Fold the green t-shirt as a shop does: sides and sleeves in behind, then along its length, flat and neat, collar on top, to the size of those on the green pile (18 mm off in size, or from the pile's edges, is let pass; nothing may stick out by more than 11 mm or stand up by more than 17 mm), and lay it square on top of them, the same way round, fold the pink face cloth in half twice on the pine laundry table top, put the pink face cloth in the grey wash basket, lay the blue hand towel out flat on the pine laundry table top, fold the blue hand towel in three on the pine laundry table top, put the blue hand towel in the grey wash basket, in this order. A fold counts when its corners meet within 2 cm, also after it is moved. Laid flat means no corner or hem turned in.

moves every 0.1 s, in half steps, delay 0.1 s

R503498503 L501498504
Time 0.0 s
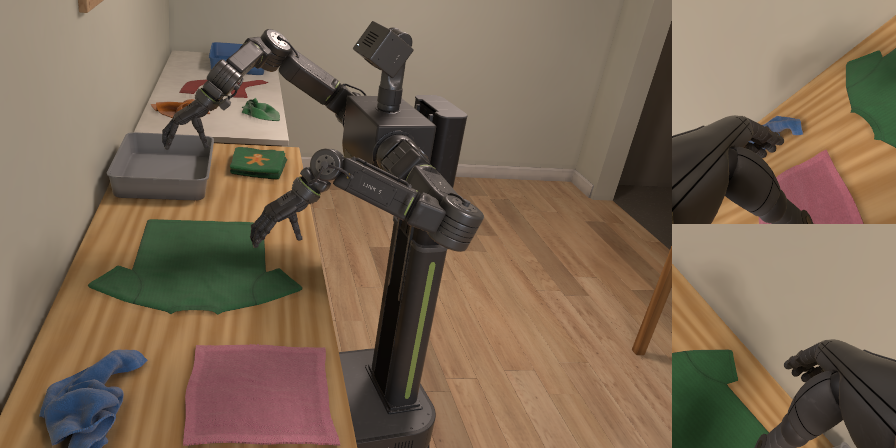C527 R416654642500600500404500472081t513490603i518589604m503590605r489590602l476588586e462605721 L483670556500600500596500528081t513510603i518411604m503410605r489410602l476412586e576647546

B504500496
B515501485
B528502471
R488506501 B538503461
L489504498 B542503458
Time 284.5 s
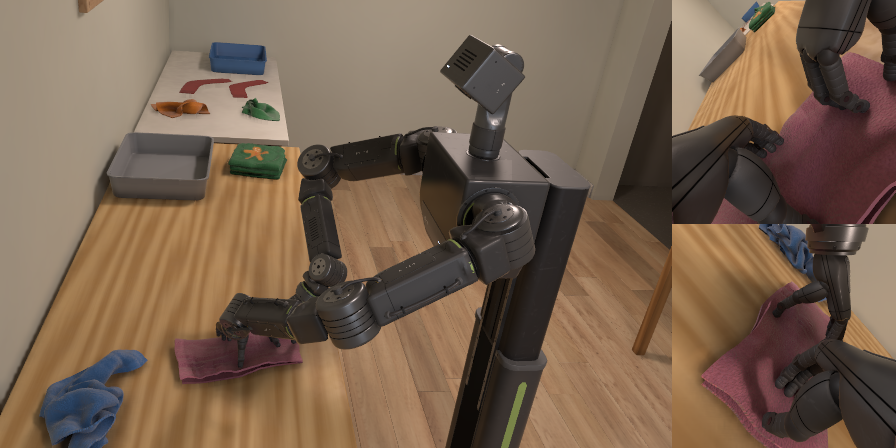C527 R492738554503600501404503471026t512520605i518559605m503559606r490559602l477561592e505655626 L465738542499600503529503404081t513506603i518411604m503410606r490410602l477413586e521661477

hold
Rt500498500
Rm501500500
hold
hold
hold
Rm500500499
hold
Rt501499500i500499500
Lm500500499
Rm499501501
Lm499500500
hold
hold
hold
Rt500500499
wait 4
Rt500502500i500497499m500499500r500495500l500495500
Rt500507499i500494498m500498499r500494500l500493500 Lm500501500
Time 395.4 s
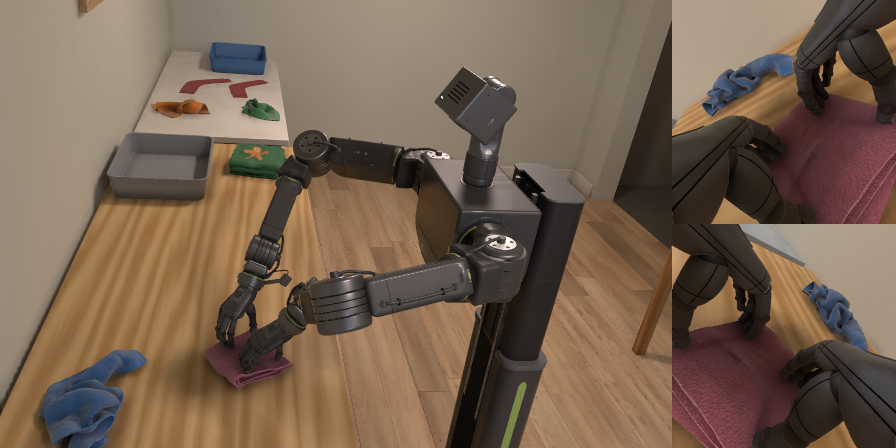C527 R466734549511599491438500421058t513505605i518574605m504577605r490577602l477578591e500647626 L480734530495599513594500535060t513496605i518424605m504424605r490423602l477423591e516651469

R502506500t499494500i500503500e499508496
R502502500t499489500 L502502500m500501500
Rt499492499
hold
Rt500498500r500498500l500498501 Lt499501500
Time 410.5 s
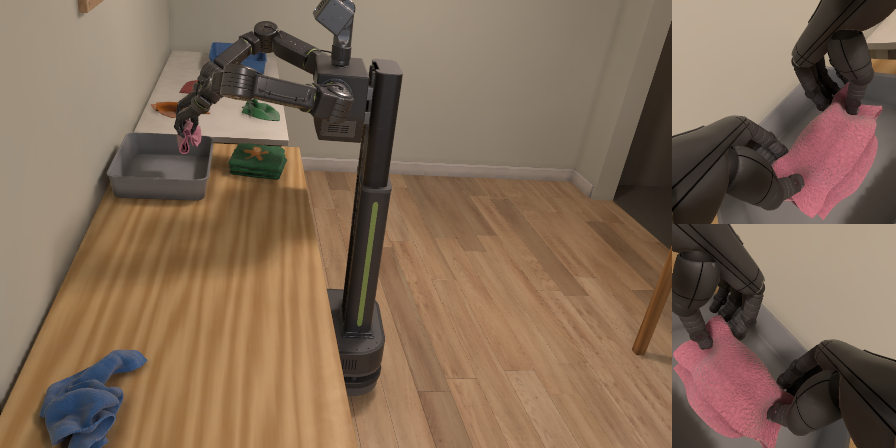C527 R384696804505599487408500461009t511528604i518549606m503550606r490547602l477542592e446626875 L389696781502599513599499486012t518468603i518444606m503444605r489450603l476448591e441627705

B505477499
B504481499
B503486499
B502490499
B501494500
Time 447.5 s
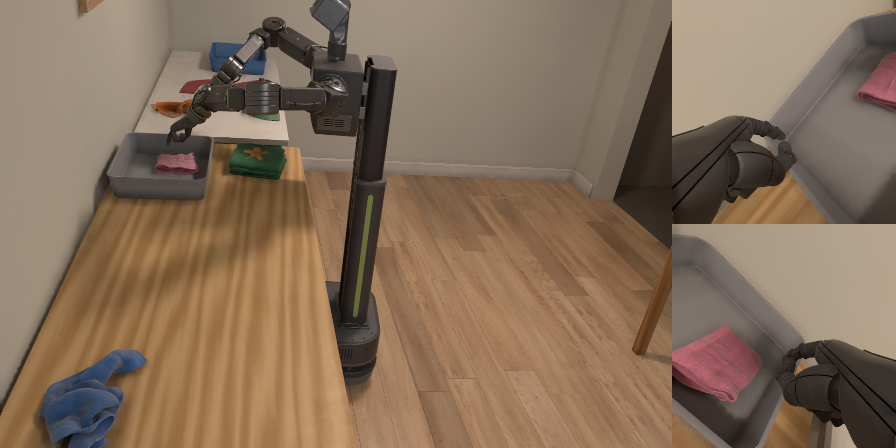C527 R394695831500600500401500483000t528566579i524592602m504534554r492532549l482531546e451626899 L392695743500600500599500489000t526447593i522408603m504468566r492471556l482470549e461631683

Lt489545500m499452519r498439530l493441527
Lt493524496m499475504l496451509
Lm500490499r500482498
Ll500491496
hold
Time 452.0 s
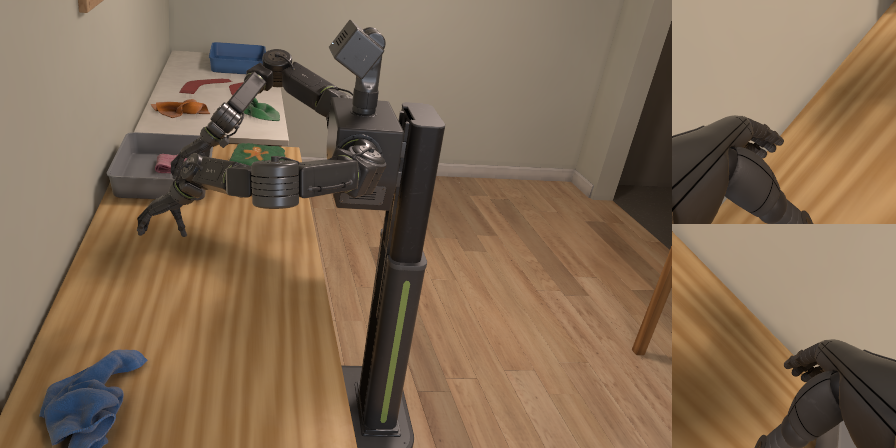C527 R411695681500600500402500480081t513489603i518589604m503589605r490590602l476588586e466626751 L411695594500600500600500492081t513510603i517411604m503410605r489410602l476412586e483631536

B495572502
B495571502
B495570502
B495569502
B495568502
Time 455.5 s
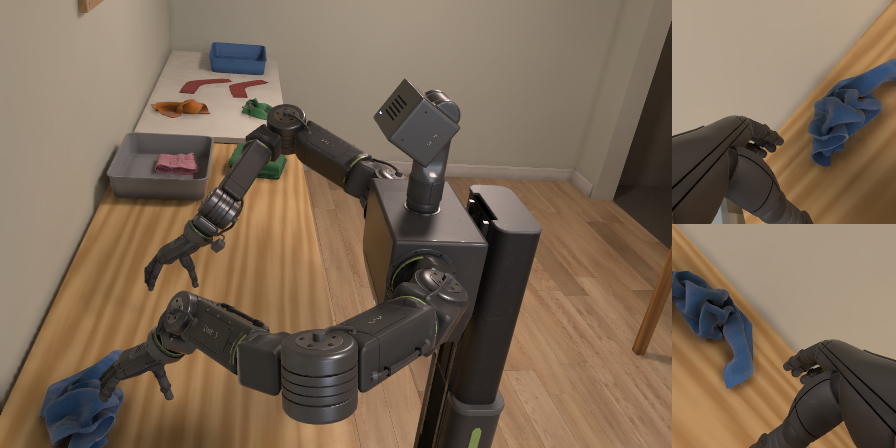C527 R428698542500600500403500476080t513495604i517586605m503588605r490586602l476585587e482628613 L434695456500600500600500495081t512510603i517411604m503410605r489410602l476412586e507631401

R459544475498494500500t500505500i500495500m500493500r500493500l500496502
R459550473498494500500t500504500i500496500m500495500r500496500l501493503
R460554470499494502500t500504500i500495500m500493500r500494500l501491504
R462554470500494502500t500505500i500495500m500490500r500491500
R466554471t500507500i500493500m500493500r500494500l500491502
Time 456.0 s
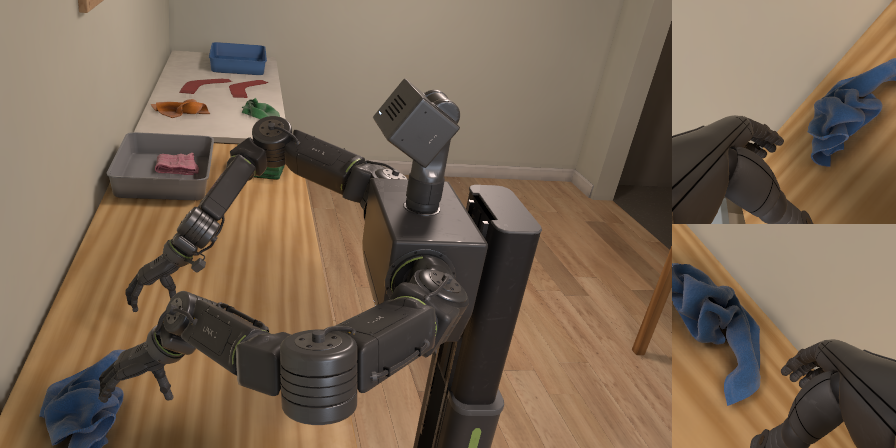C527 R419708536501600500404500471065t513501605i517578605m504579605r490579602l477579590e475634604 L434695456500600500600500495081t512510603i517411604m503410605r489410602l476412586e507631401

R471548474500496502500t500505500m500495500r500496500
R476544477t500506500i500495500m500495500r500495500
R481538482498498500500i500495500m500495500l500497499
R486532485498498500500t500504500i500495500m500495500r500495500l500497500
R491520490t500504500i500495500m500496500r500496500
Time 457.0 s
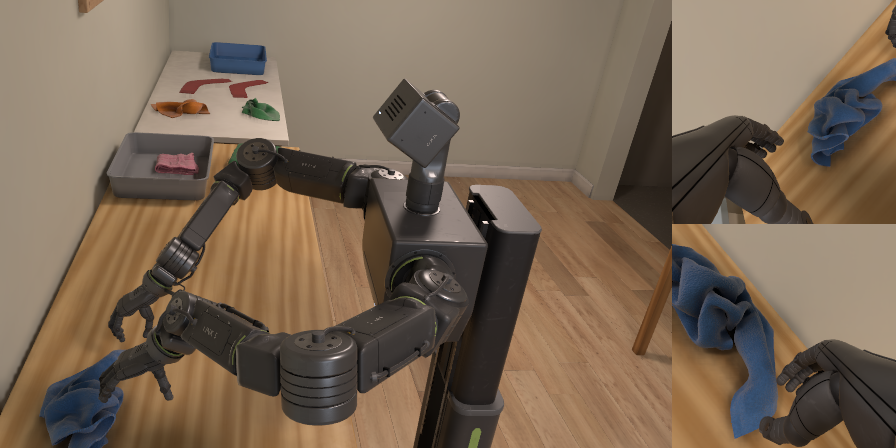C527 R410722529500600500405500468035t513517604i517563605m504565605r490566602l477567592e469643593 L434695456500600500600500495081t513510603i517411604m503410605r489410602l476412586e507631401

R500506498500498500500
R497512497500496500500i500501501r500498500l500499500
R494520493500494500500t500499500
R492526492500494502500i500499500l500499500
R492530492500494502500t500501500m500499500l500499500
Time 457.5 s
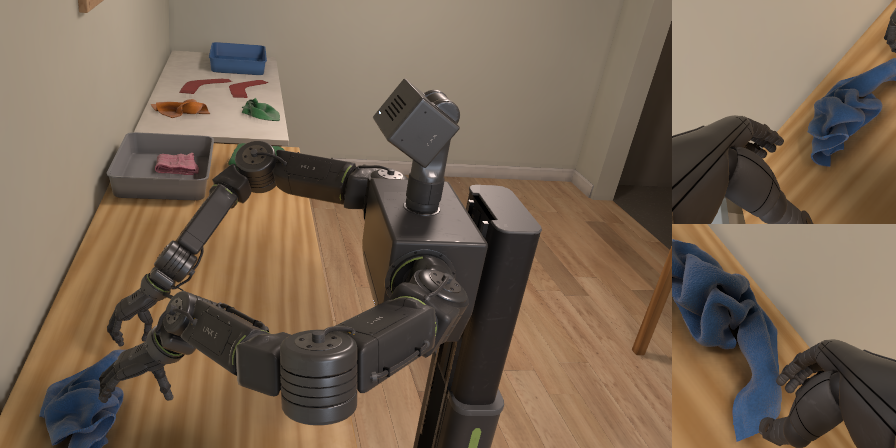C527 R409725528500600500406500466036t513515604i517564606m504564605r490564602l477566592e469644592 L434695456500600500600500495081t512510603i517411604m503410605r489410602l476412586e507631401

R494534493
R495536495500496500500
R498536499
R500534500e495520481
R502532500
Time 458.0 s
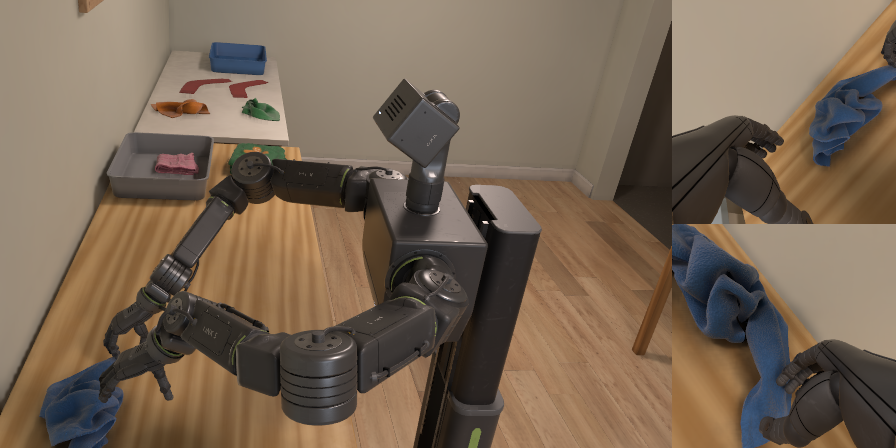C527 R408733527500600500407500463035t513516604i517563605m504563605r490564602l477565592e468649588 L434695456500600500600500495081t512510603i517411604m503410605r489410602l476412586e507631401

R502526501
R502522501
R502514501
hold
hold
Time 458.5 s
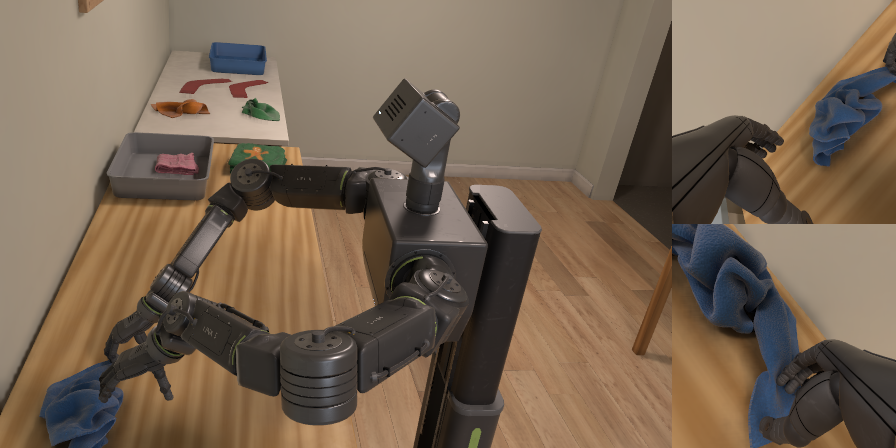C527 R408738527500600500407500463035t513516604i517563605m504563605r490564602l477565592e468653586 L434695456500600500600500495081t513510603i517411604m503410605r489410602l476412586e507630401

hold
hold
R502502501
R502504501m499500500
hold
R502504501i501499499
R502504501i501499500
Rm500501501
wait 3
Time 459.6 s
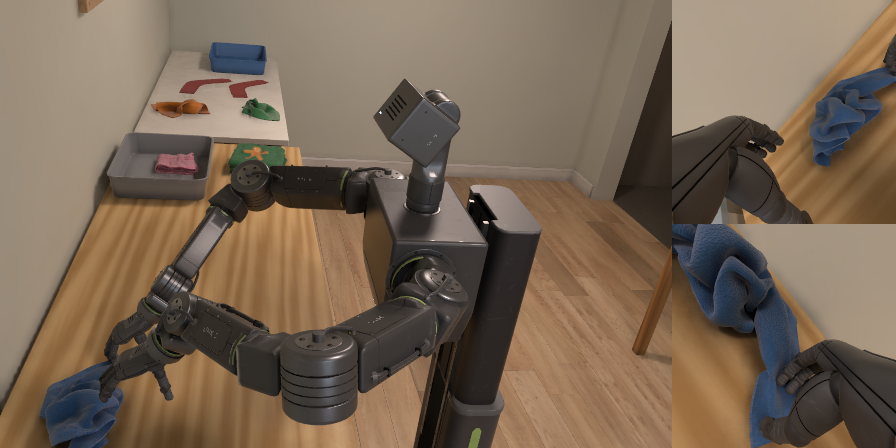C527 R408739527499600500407499463034t513516604i518562605m503562605r490564602l477565592e468653586 L434695456500600500600500495081t512510603i517411604m503410605r489410602l476412586e507630401

Rt500501500i500499500m500499500r500496500l500497500
R505506503t500509499i499495499m500497499r500493500l500493500
R507506503t501517497i499491499m500495499
Rt502525492i499486497m501493498r500496500
R507504504t502522492i500487497m501492498r500496500l500497500
R509504504t501512496i500490498m500493499r500495500l500495500
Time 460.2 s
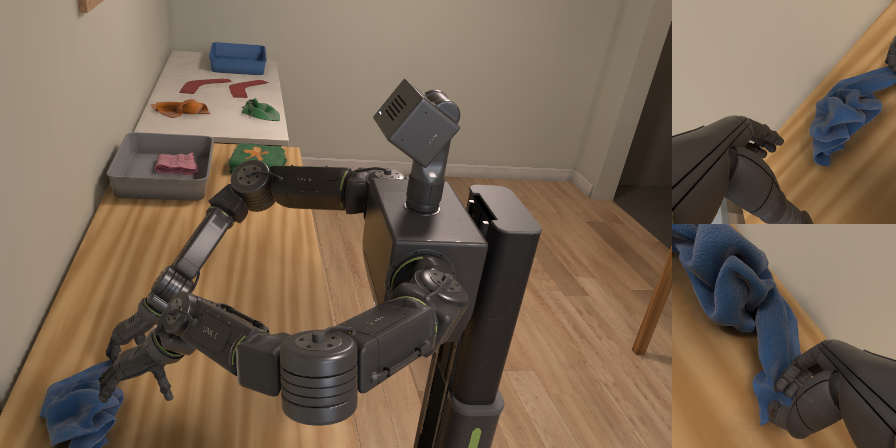C527 R408739527499600500407499463007t514535600i517553604m504556604r490557603l477558592e468654586 L434695456500600500600500495081t513510603i517411604m503410605r489410602l476412586e507630401

R509504504t500505499r500495500
R509504504t500502501i500494499r500496500l500496500
R507506504t500501501m500497501r500495500l500496500
R507506504t499498501i500496499m500498500l500496500
R507506504t499500500i500494499m500498500r500496499l500496500
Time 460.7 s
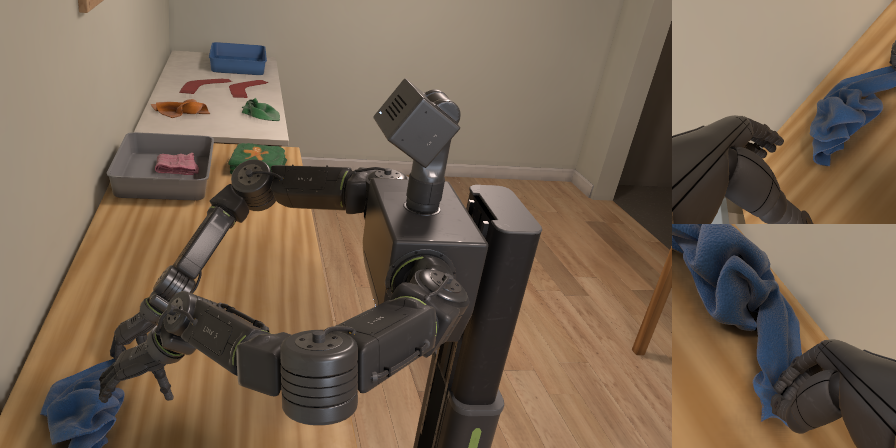C527 R409739527499600500407499463001t514537601i517551604m503551604r490550603l476552592e468654587 L434695456500600500600500495081t512510603i517411604m503410605r489410602l476412586e507630401

R507506504t499499501i500496500
R509506504t500504499i500494499m500497500
R509508504t501512495i500490497m500495499r500499500
R509508504t502515493i499488496m500494499r500498500l500499500
R510506506t502515492i499487495m501494498l500498500
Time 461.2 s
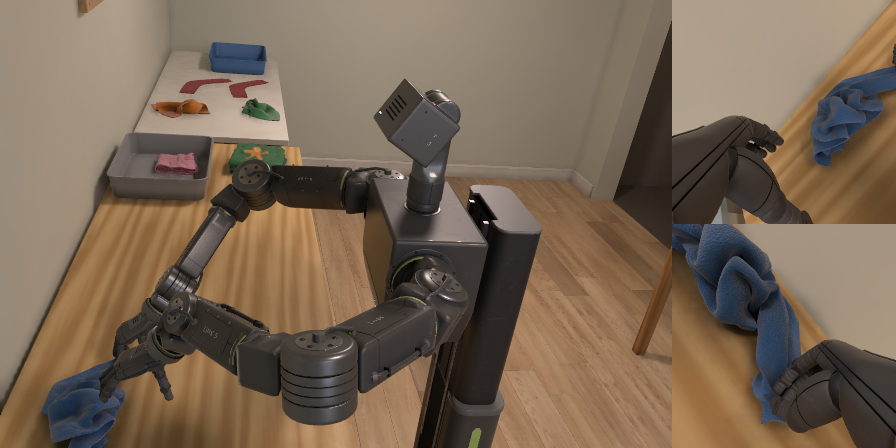C527 R410739527499600500407499463000t514537601i518549605m503549604r490547602l476548592e468654588 L434695456500600500600500495081t512510603i517411604m503410605r489410602l476412586e507630401

Rt502516492r500498500
R508506506i500487495m501494498r500498500l501498500
R507506504
R507506504t502516492i499486495
R507506504
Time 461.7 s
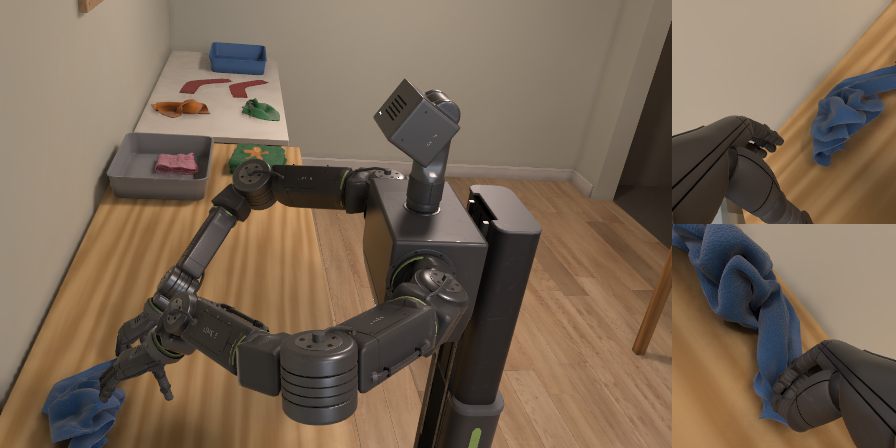C527 R411739528499600500407499463000t514538601i519549605m504548604r490544602l477546592e468654589 L434695456500600500600500495081t512510603i517411604m503410605r489410602l476412586e507630401

R507506503r500499500l500499500
Rt502516492i499486494m500493497
hold
hold
Rr500499500l500499500
Ri499485494
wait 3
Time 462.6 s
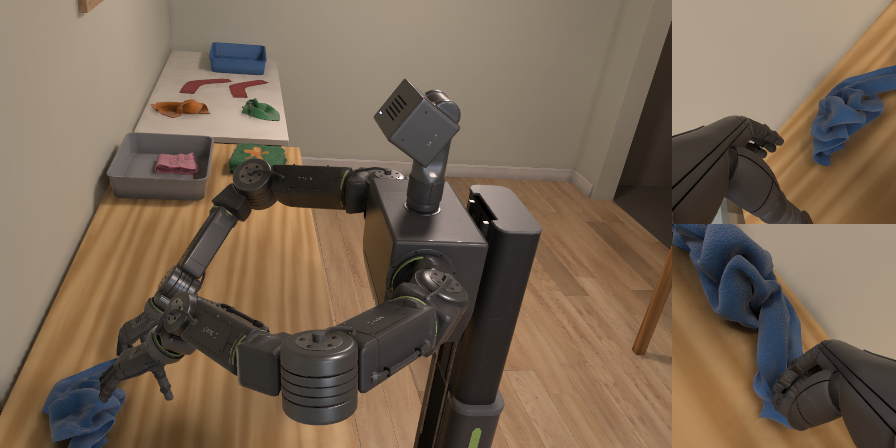C527 R411739528499600500407499463000t513540601i519548605m503547604r490543602l477544592e469654589 L434695456500600500600500495081t513510603i517411604m503410605r489410602l476412586e507630401

R504488501m500494498r500499500
R504470501t502513493
R504454501l500499500
R504446501
R507442503
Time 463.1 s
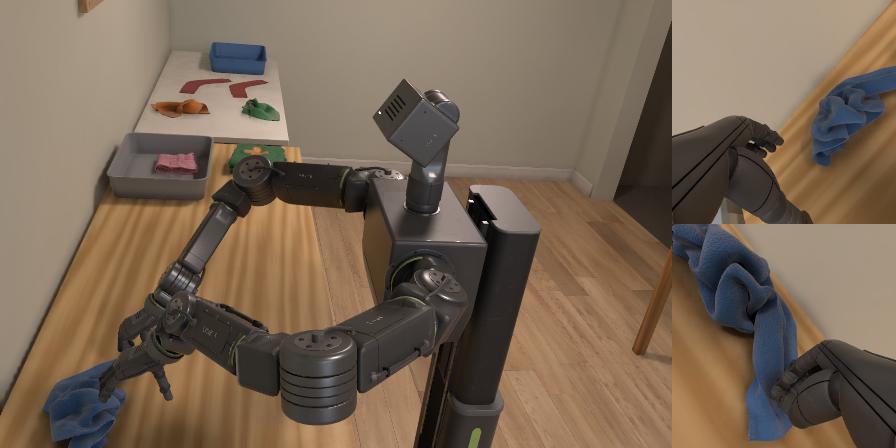C527 R411735528500600500407500463000t512544599i519544604m503544604r490542602l477544592e469651590 L434695456500600500600500495081t512510603i517411604m503410605r489410602l476412586e507630401

R508450500t501492506i499499502m501497502r500496500l500496500
R506468501
Rt501494504i499497500r500501500l500501500
Rt501504498i498492497m500497498
R502500501t501502499i499494498m500498498
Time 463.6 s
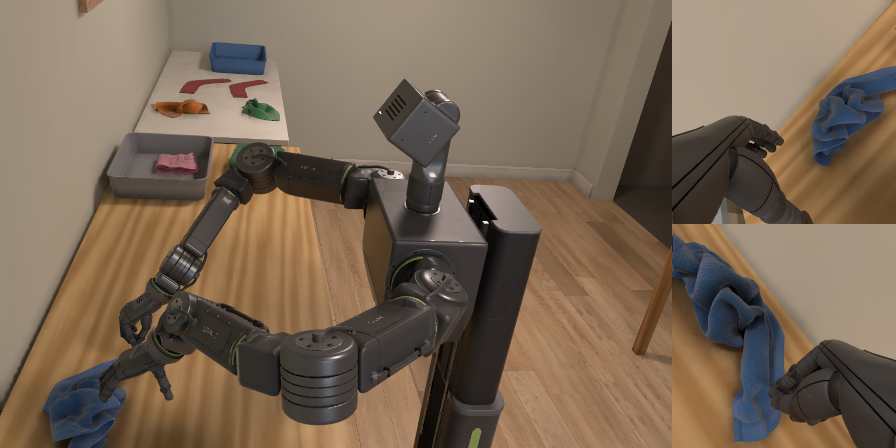C527 R412727528500600500407500463000t512539604i519545606m504542606r490539602l477540592e469645593 L434695456500600500600500495081t512510603i517411604m503410605r489410602l476412586e507630401

R502498501t501501500m500499499
Rt501501500m500499499
Rt501499500i500497499m500500499r500501500l500501500
R502500500500502502500t500498500i500498499m500501499
R502502500499504502500t500490501i500507501m500507500r500507500l500506500
R502504500499504502500i500505500m500504500r500505500l500507500
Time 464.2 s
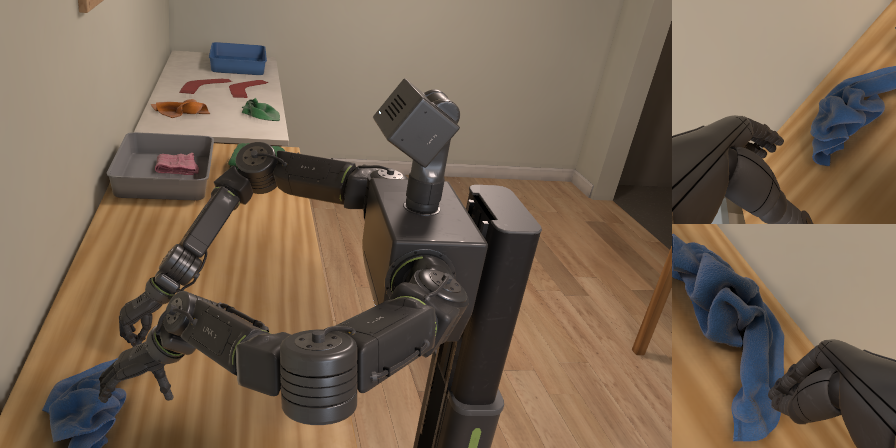C527 R412726528500600500407500463000t512539603i519544606m503542605r490543602l477544592e469645593 L434695456500600500600500495081t513510603i517411604m503410605r489410602l476412586e507630401

R500504502499504502500t500490501i500505499m500506500r500507500l500505499
R499506502499506502500i500504499m500504500r500503500l500504500
R498510500499508502500t500495500i499505499m500506500r500506500l500506500
R498514500499508504500t501497500r500504500l500503500
R498518499499510504500t501495500i499505500m500506500r500507500l500507500
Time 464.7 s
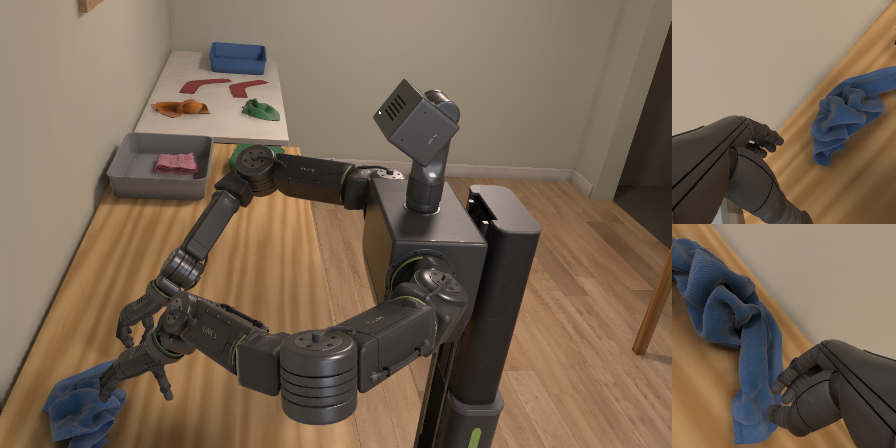C527 R412728528498600499406498467011t512527604i518552605m503550605r490550602l476552592e469647593 L434695456500600500600500495081t512510603i517411604m503410605r489410602l476412586e507630401

R494522499499510504500r500504500l500503500
R496524499499510502500t500494500i500505500m500506500r500506500l500507500
R496526501t500490500i500509500m500510500r500510500l500510500
R500526502499504502500t500488500i500512500m500512500r500511500l500513500
R500524502r500509500
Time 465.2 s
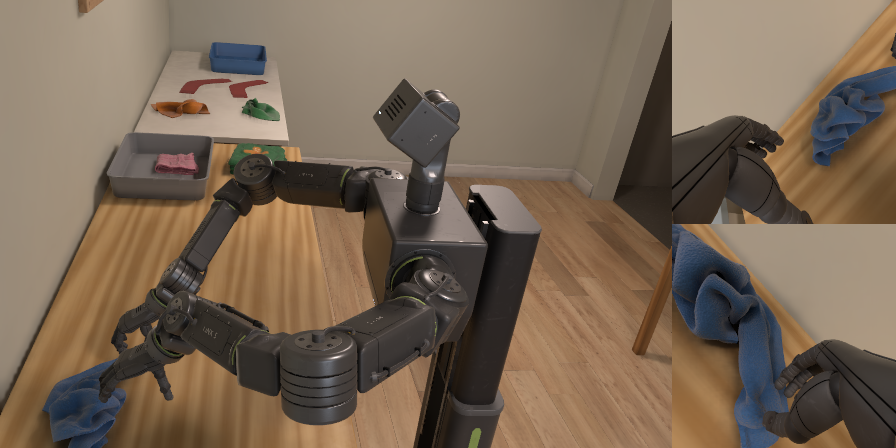C527 R410733528496600499404496474027t513520604i518559605m503560605r490560602l476561592e469652591 L434695456500600500600500495081t513510603i517411604m503410605r489410602l476412586e507630401

R502522501
R502520500
R502514500
hold
R502502501
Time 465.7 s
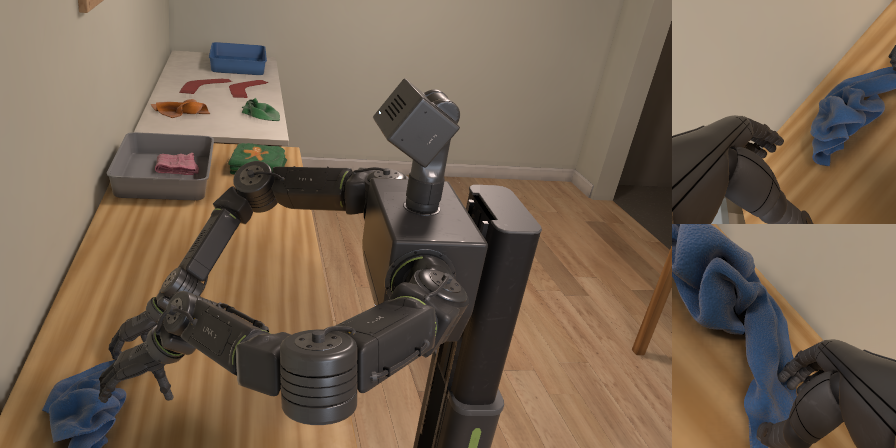C527 R410738528495600498403494474045t513511604i517568605m503569605r490569602l476571592e469656590 L434695456500600500600500495081t512510603i517411604m503410605r489410602l476412586e507630401

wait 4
R502502501
hold
R502504501i501500500
R500504502
hold
R502504501t500499501
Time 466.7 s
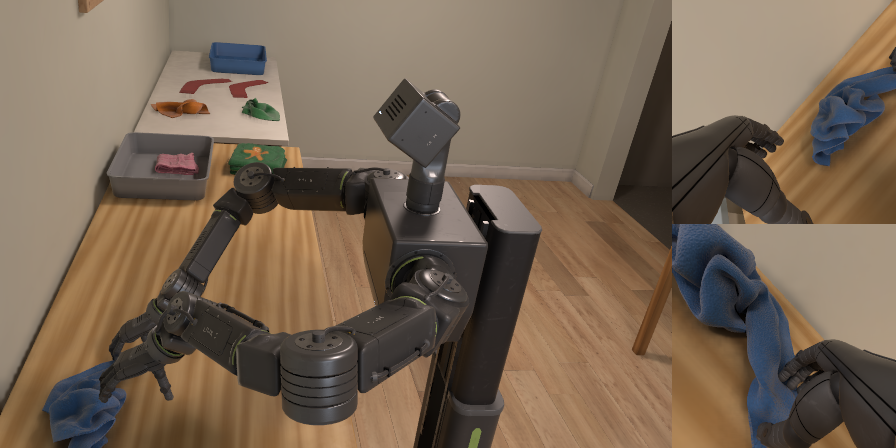C527 R410739528494600498403494475046t513510604i518569605m503569605r490569602l476571592e469656590 L434695456500600500600500495081t512510603i517411604m503410605r489410602l476412586e507630401

Ri500500501
Rt499499501
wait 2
R502506501t500501500i500499500r500497500l501497500
Rt500510499i500495500m500497500r500494500l501494500
Rt501518496i499490498m500495499
Rt501522495i499488498m500494499r500496500l500496500
Rt501515496i500489498m500493499r500495500l500495500
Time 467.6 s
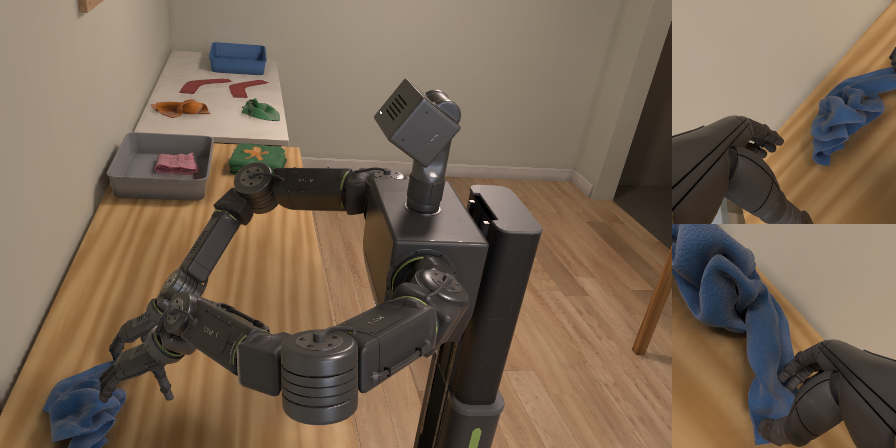C527 R410739528494600498403494475035t513518604i518566605m503566605r490564602l477566592e469656590 L434695456500600500600500495081t512510603i517411604m503410605r489410602l476412586e507631401

R504504501t500503500i500494500m500495500r500494500l500494500
Rt500496502i500497500r500494500l500494500
R507504503t499494503i500499501r500495500l500495500
R505506503t499494502m500499501r500496500
Rl500498500
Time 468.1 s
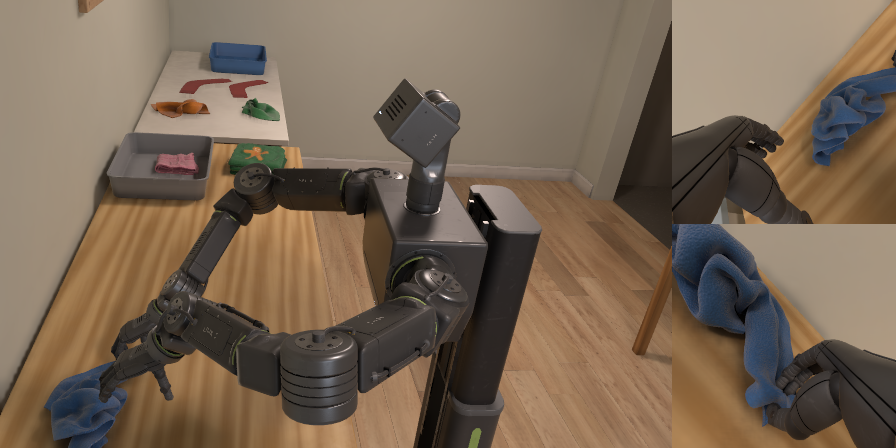C527 R410739528494600498403494475018t513528603i517558604m503560604r490556602l477558592e469657590 L434695456500600500600500495081t512510603i517411604m503410605r489410602l476412586e507630401

Rm500498500r500498500l500498500
Rt500497501
R504508501t500497501m500499500
Rt500495501i500501500m500501500r500503500l500503500
Rt500491501i500504500m500504500r500508500l500508500
R505506503t500490501i500505500m500505500r500509500l500509500
Rt500490501i500505501r500507500l500507500
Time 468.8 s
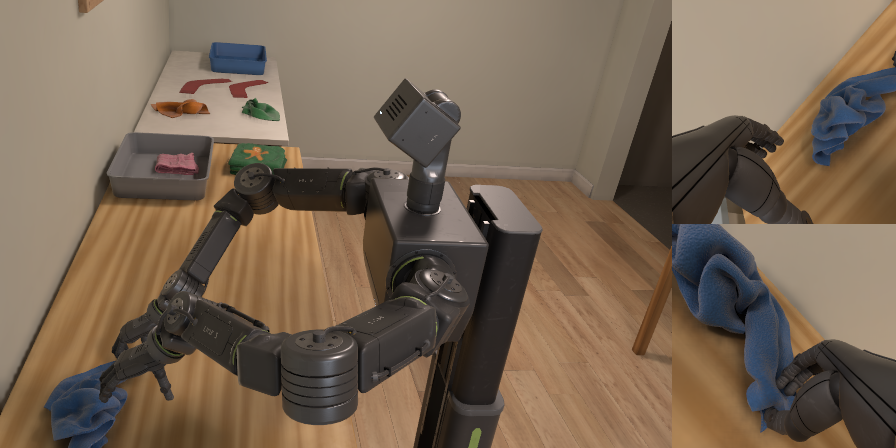C527 R410739528494600498403494475024t513524604i517559604m503560605r490558602l477560592e469657590 L434695456500600500600500495081t512510603i517411604m503410605r489410602l476412586e507630401

Rt500490501i501505501r500504500
Rt500489501m500502501
R504506501t500488501
Rt500491501i500500501m500499500r500498500l500499500
Rt500498501i500499500m500499500r500496500l500498500
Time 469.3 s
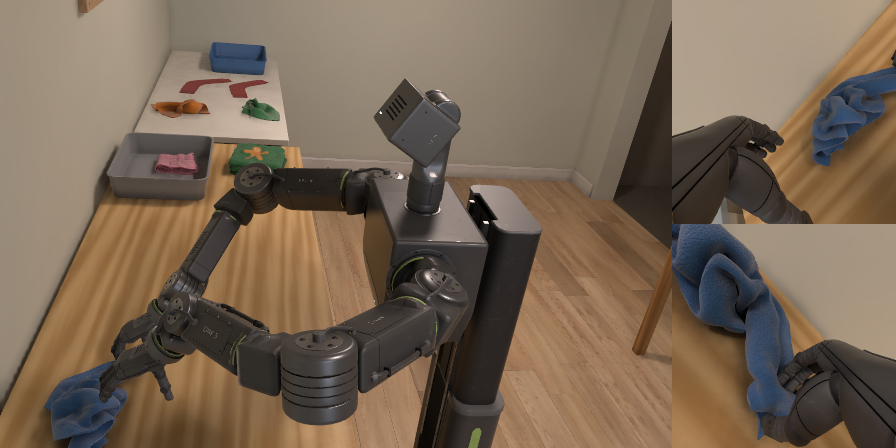C527 R410739528495600498403494474034t513518604i518564605m503564606r490564602l477565592e469657590 L434695456500600500600500495081t512510603i517411604m503410605r489410602l476412586e507630401

Rt501508499i500495499m500497499r500495500l500495500
R505508503t501515497i500492498m500496499
Rt502522494i499488498m500494499r500498500
R502504501t502522493i499488498m500494499r500498500l500498500
R502504501t502516494i500489497m500494498r500497500l500497500
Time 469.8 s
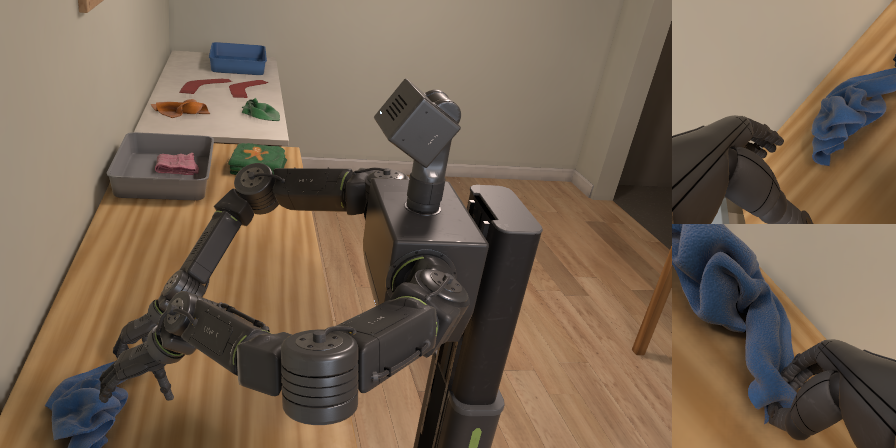C527 R411740528495600498403494474011t514534600i517556604m503558604r490558602l477560592e469657590 L434695456500600500600500495081t512510603i517411604m503410605r489410602l476412586e507631401

R505504503t501507498i500492498m500495499r500495500l500495500
R507506503t500501501i500495499m500497500
Rt500497502i500497500m500499501r500497500l500497500
Rt499495503i500498500r500497500l500497500
Rt499494502
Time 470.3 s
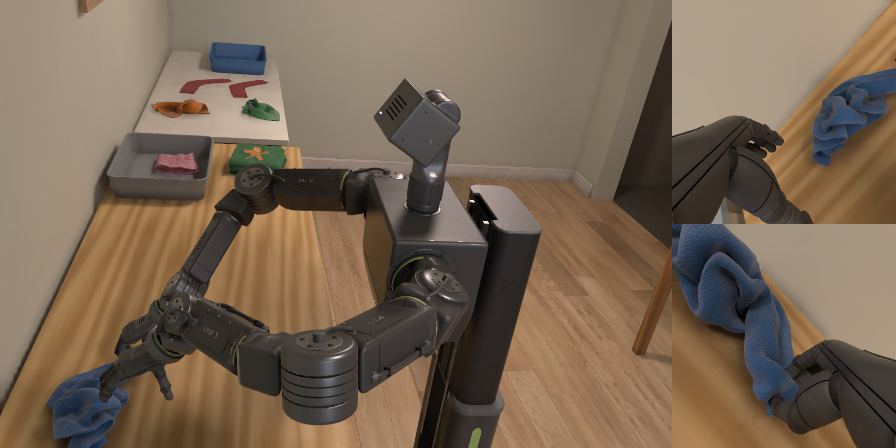C527 R411740528494600498403494475006t514536601i517555604m503555604r490553602l476555592e469657590 L434695456500600500600500495081t512510603i517411604m503410605r489410602l476412586e507630401

Rt500495502
R505508503t500493502i500499501m500500501r500501500l500501500
Rt499490503r500504500l500504500
R507508503t499490503
R507508503501500498500t499494502i500498500m500498500r500501500l501501500
Rt500502500i500496499r500495500l501495500
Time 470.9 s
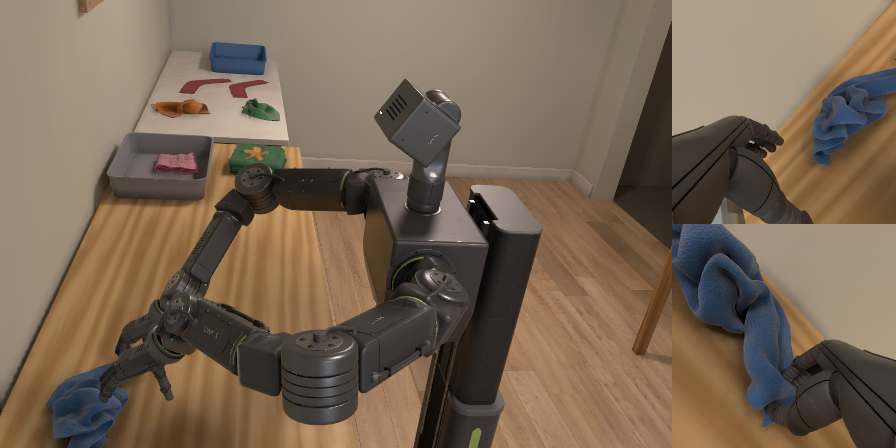C527 R411739528494600498403494475013t513530603i517555605m503555605r490554602l476556592e469657590 L434695456500600500600500495081t512510603i517411604m503410605r489410602l476412586e507630401

R507508503t501511497i500492498m500496499
Rt502514495i500490497m500496499
Rt502517492i500488496m500495498r500498500
Rt502516492m500495498l500499500
R505506503t503518491i499487495m500494498r500499500
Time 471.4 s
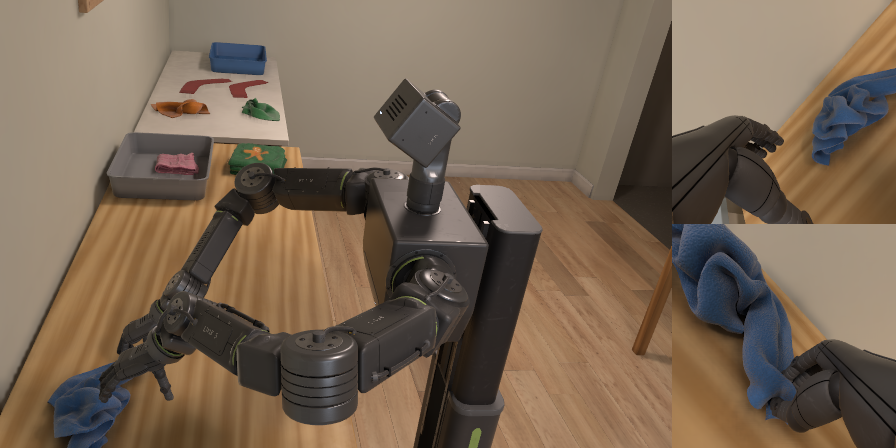C527 R412740528495600498403494475003t513536602i518552605m503552604r490549602l477551592e469657590 L434695456500600500600500495081t512510603i517411604m503410605r489410602l476412586e507631401

R507506503t503519490i499486495
Rr500499500l500499500
R507506503t503519490i499485495m501493498
R507508503
R507508503r500499500
R507508503t503520490l500499500
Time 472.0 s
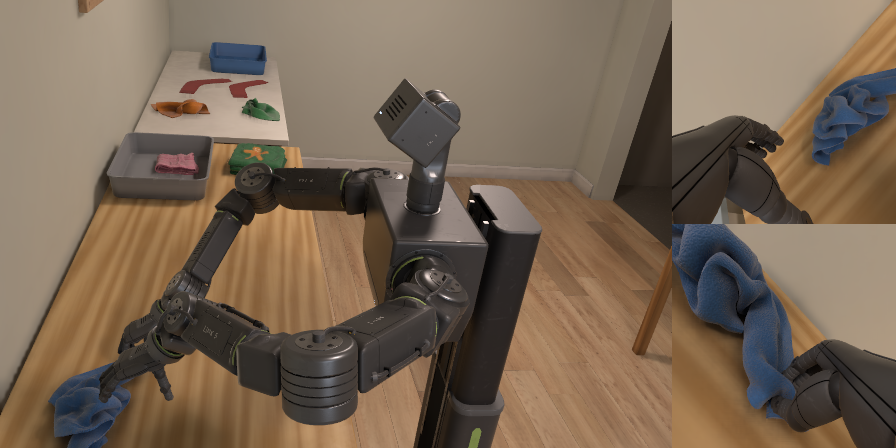C527 R412740528494600498403494475003t513537602i518552605m503552604r490548602l477550592e470657591 L434695456500600500600500495081t513510603i517411604m503410605r489410602l476412586e507630401

Rr500499500
Ri499484495
Rt503520489m500492497r500499500l500499500
hold
R505508503i500483494r500499500
Rr500499500l500499500
Rm501492497
Rt503521489
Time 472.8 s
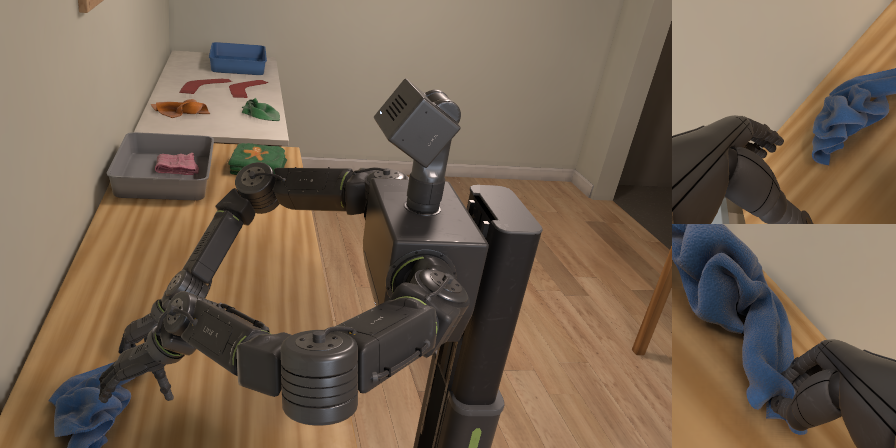C527 R412739529494600498403494475002t513537602i518552605m503552605r490546602l477548592e470657591 L434695456500600500600500495081t512510603i517411604m503410605r489410602l476412586e507630401

hold
R504506501
R504500501
R504492501m500491497r500499500
R504484501
R502476501
R504470501t503522488l500499500
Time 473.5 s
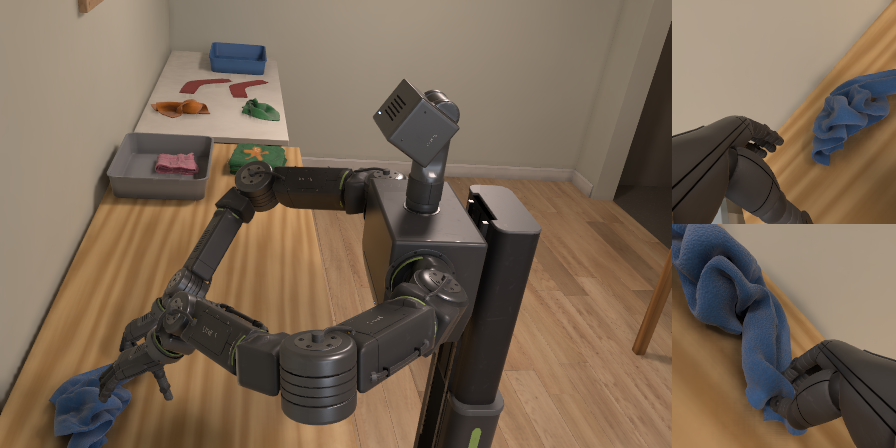C527 R413738529495600499403495475002t513537602i518551605m503551605r490545602l477547592e470656592 L434695456500600500600500495081t512510603i517411604m503410605r489410602l476412586e507631401

R504468501i498484493
R506468499
R506470499
R506474499
R506480499
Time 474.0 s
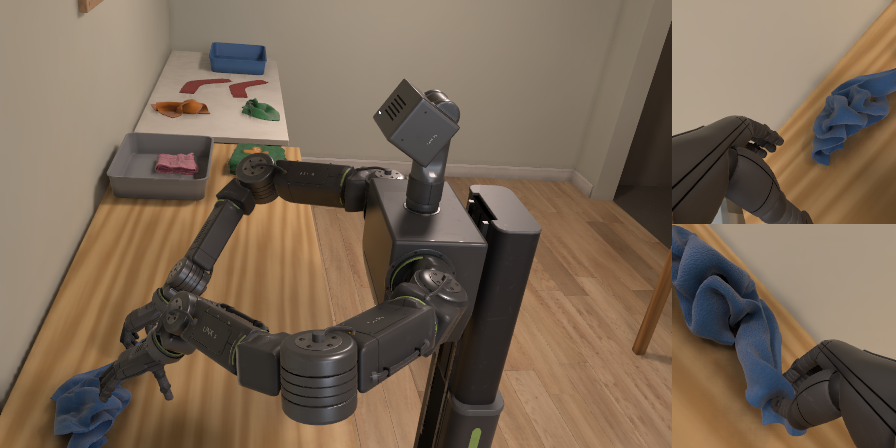C527 R413731528495600499403495475001t512537602i516551605m502551605r490545602l477546592e470652593 L434695456500600500600500495081t512510603i517411604m503410605r489410602l476412586e507630401

R504488501
hold
hold
hold
R504482499
R508464500500498500500
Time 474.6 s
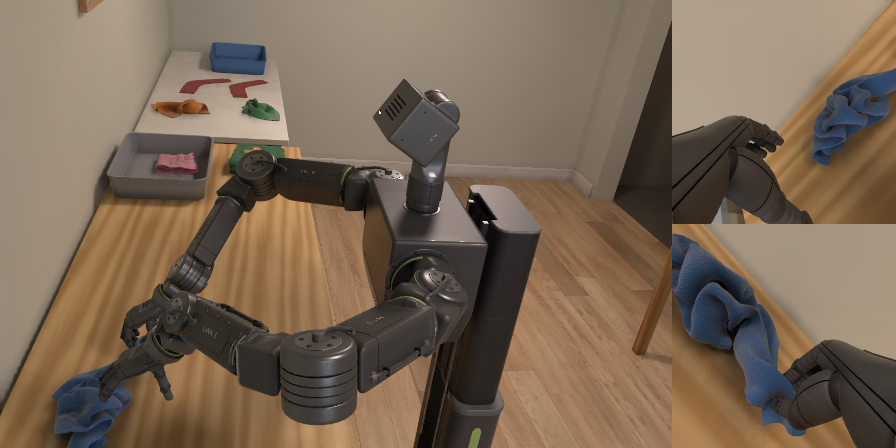C527 R414729528495600499403495475001t512537602i516551605m502551605r490545602l477546592e470650594 L434695456500600500600500495081t512510603i517411604m503410605r489410602l476412586e507630401

R510450500
R511448502500496500500
R510444500
R513442501500496500500
R515438503
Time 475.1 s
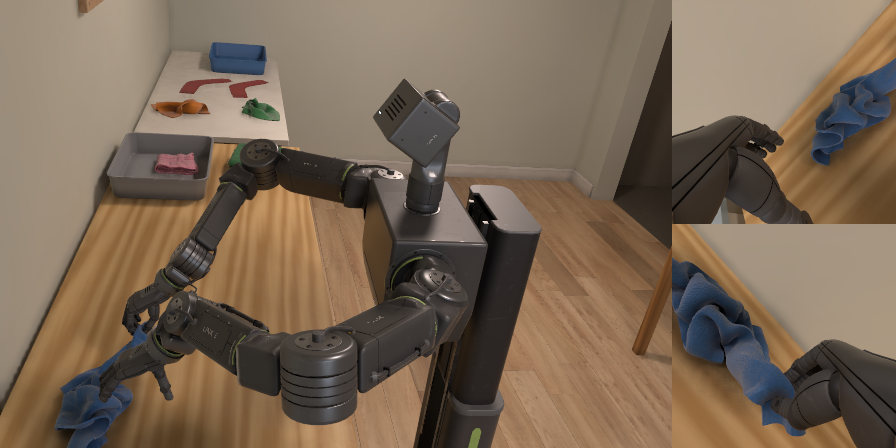C527 R415718528495600499404495473001t512537602i516551605m502551605r490545602l477546592e471644597 L434695456500600500600500495081t512510603i517411604m503410605r489410602l476412586e507630401

R517432502
R519428504
R523424503500498500500e511454514
R526420506e518452523
R531416511499500502500e523450527
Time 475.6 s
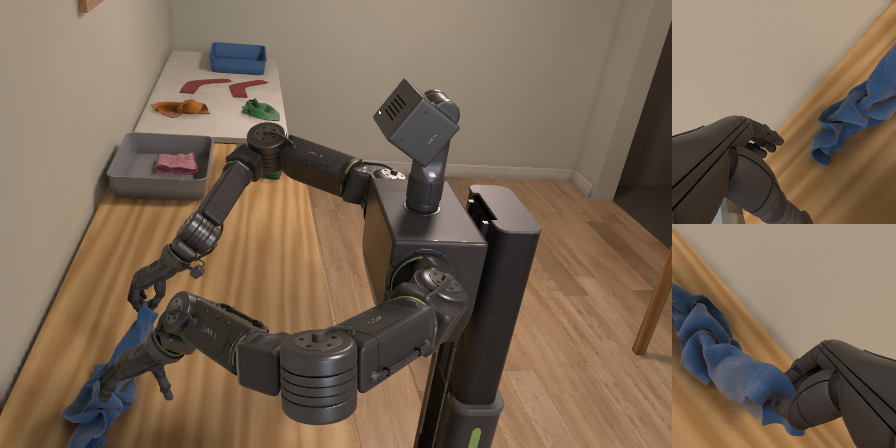C527 R419703529495600499404494471001t512537602i516551605m502551605r490545602l477546592e473635601 L434695456500600500600500495081t512510603i517411604m503410605r489410602l476412586e507630401

R537414516499500504500
R540414519499500504500
R542412523497500507500
R543412525497500507500
R543412525498500509500
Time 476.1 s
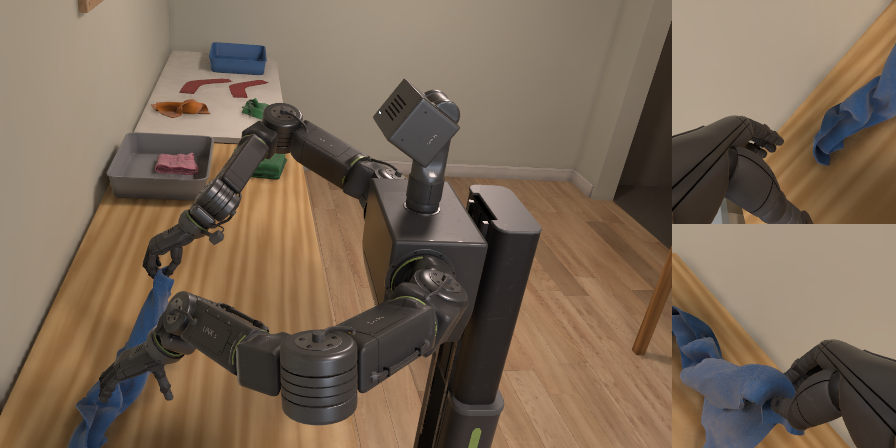C527 R427683532491600497405490471001t512537602i516551605m502551605r490545602l477546592e480625609 L434695456500600500600500495081t513510603i517411604m503410605r489410602l476412586e507631401

R539412526498500509500
R535412525498500509500
R532414523498500509500
R527418520496500509500e537474524
R523420519496500509500
